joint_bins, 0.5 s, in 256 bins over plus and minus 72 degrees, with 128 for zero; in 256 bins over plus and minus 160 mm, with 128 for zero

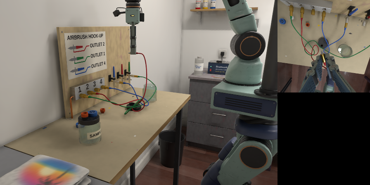R joints -24 19 -16 92 5 70 -26, 504 95 294, 0 0 -100, 54 -84 0, 11. Torso joints 377. Base. Camera -136 971 407, 55 -79 -29, -82 -57 0

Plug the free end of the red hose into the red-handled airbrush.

141 143 118 127 138 116 125 0 129 128 128 128
